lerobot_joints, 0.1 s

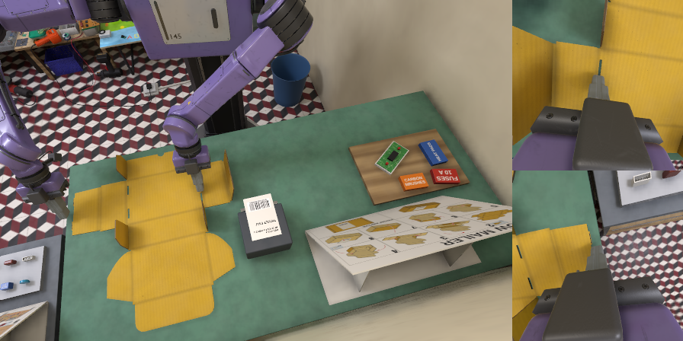R joints 118 66 40 96 -77 -48 32, 579 -402 30, 42 6 -91, 15 -99 0, 0. L joints 113 0 49 95 -80 -62 120, 518 -21 20, 42 5 -91, 12 -99 0, 0. Torso joints 698. Camera 873 140 779, -46 1 -89, 6 100 -2
{"right_j1.pos": 117.8, "right_j2.pos": 66.4, "right_j3.pos": 39.9, "right_j4.pos": 95.6, "right_j5.pos": -77.1, "right_j6.pos": -47.7, "right_j7.pos": 31.5, "right_grip.pos": 0, "left_j1.pos": 113.0, "left_j2.pos": 0.2, "left_j3.pos": 49.5, "left_j4.pos": 95.0, "left_j5.pos": -79.7, "left_j6.pos": -61.6, "left_j7.pos": 120.3, "left_grip.pos": 0, "t1.pos": 697.6}

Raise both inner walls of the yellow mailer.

{"right_j1.pos": 115.9, "right_j2.pos": 65.1, "right_j3.pos": 39.7, "right_j4.pos": 94.2, "right_j5.pos": -77.6, "right_j6.pos": -45.3, "right_j7.pos": 30.7, "right_grip.pos": 0, "left_j1.pos": 112.3, "left_j2.pos": 0.0, "left_j3.pos": 49.3, "left_j4.pos": 94.4, "left_j5.pos": -79.9, "left_j6.pos": -61.3, "left_j7.pos": 120.1, "left_grip.pos": 0, "t1.pos": 697.2}
